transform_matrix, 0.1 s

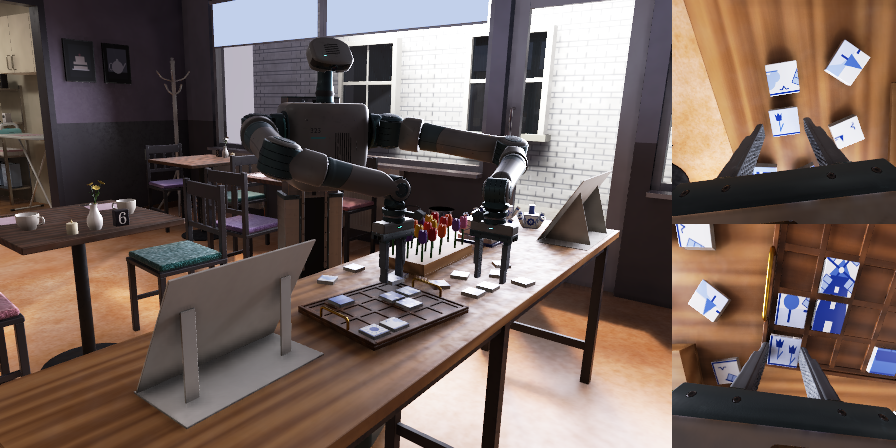R 515 55 787, 0 0 -100, 35 -94 0, 51. L 586 344 778, 0 0 -100, -88 -47 0, 68. Base. Camera 1804 -591 1276, -91 33 -23, 34 94 1
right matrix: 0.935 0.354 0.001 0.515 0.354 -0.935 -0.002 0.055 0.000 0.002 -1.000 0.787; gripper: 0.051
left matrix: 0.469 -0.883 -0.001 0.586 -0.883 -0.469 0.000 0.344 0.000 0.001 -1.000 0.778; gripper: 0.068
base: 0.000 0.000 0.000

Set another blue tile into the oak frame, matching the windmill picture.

right matrix: 0.935 0.355 0.001 0.516 0.355 -0.935 -0.003 0.053 0.000 0.003 -1.000 0.787; gripper: 0.042
left matrix: 0.468 -0.884 -0.001 0.586 -0.884 -0.468 0.001 0.342 -0.001 0.000 -1.000 0.779
